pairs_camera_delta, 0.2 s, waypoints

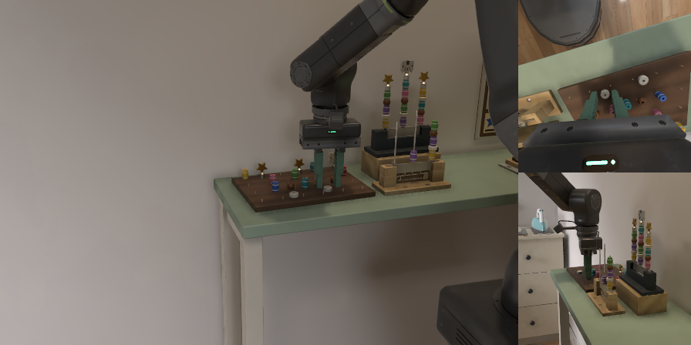R 136 16 1140, 1 94 33, -100 5 -9, 25. Camera 1262, -1 -95 -33

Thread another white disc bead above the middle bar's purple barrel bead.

position x=+0 y=+6 z=+2 rotation rx=-0.4 ry=-0.5 rz=+0.0 grip=-13
